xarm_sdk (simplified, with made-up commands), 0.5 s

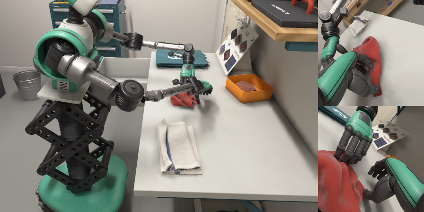R 637 69 826, 15 35 -93, 40 83 38, 41, tips 15 19 124, 21 75 126, 4 75 125, -13 76 121, -28 78 109. L 554 162 819, -1 -10 -99, 12 99 -10, 46, tips 15 -16 125, 21 -77 125, 4 -77 125, -13 -77 122, -28 -80 110. Base. Camera 434 -1206 1520, -1 86 -51, 100 2 2
right.set_servo_cartesian([636.6, 68.9, 825.7, 157.8, -0.8, 154.6])
right.set_gripper_position(366)
right.move_thumb(14.7, 18.9, 124.0)
right.move_index(20.7, 75.1, 125.6)
right.move_middle(4.1, 75.5, 125.3)
right.move_ring(-12.6, 75.9, 121.4)
right.move_little(-27.7, 77.6, 109.4)
left.set_servo_cartesian([554.4, 162.4, 819.4, -174.2, 0.2, 173.2])
left.set_gripper_position(408)
left.move_thumb(14.8, -16.0, 124.6)
left.move_index(21.0, -77.1, 125.2)
left.move_middle(4.3, -76.9, 125.0)
left.move_ring(-12.7, -77.4, 121.5)
left.move_little(-27.7, -79.9, 109.5)
base.move(0.0, 0.0, 0.0)

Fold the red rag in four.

right.set_servo_cartesian([635.7, 69.0, 820.3, 157.9, -0.8, 154.6])
right.set_gripper_position(375)
right.move_thumb(14.2, 17.2, 124.4)
right.move_little(-27.7, 77.7, 109.3)
left.set_servo_cartesian([553.1, 163.1, 813.7, -174.4, 0.1, 173.2])
left.set_gripper_position(381)
left.move_thumb(15.6, -19.1, 124.4)
left.move_index(21.0, -75.1, 125.2)
left.move_middle(4.3, -74.9, 125.0)
left.move_ring(-12.7, -74.4, 121.5)
left.move_little(-27.9, -79.5, 109.5)
base.move(-0.2, 0.0, 0.0)
